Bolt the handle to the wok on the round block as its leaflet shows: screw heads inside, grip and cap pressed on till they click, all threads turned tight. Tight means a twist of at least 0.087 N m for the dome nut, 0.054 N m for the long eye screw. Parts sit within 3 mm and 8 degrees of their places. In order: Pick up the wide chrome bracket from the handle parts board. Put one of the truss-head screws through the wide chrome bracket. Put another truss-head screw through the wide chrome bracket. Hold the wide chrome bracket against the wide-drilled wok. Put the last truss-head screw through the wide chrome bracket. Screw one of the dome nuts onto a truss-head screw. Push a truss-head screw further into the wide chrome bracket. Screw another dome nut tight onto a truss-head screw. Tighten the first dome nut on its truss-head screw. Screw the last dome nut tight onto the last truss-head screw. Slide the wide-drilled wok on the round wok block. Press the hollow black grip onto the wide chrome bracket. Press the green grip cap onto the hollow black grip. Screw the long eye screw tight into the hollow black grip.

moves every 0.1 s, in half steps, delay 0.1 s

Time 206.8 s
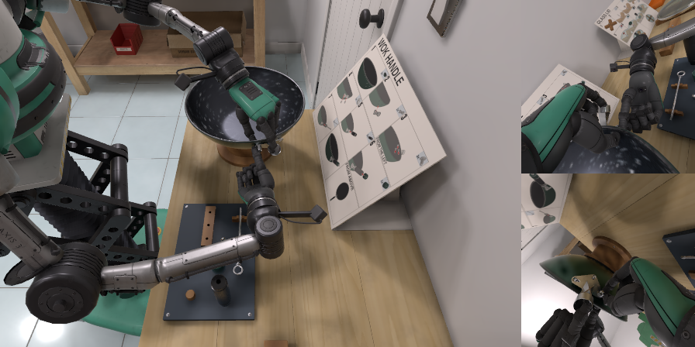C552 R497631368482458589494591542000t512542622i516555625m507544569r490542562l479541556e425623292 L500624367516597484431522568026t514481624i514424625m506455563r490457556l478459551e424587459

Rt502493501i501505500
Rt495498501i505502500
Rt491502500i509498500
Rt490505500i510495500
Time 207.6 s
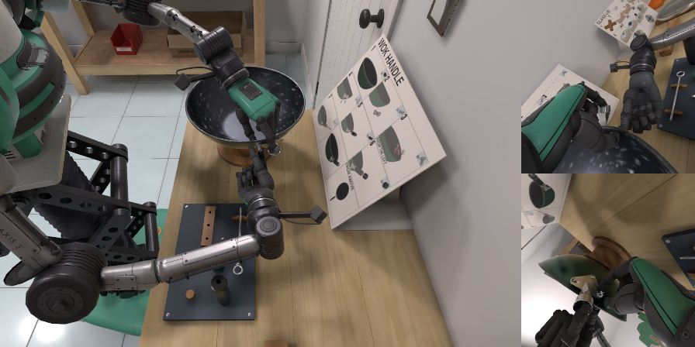C552 R497631368482458589493591541000t506541624i526559627m507544569r490542562l479541556e425623292 L500624367516597484431523569026t513480624i515424625m506455563r490457556l478459551e424587459

Rt509505499i496487496 Lt503486498
hold
Ri498491496
Rt506503498i497490495
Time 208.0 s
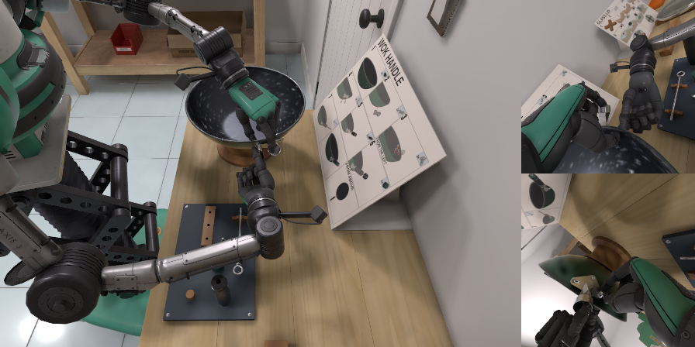C552 R497631368482458589493591541000t511545623i522556627m507544569r490542562l479541556e425623292 L500624367516597484431523569026t514480624i515424625m506455563r490457556l478459551e424587459

Rt507504498i497489495
hold
Rt507504498i499490496
hold
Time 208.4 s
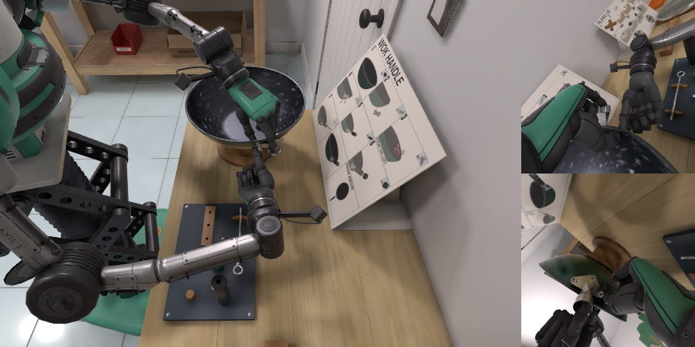C552 R497631368482458589494591542000t512546622i518554625m507544569r490542562l479541556e425623292 L500624367516597484431523569026t514480624i515424625m506455563r490457556l478459551e424587459

hold
Rt505501499i501493497
Rt505494501i500501500
Rt505488502i499508501
Rt504489502
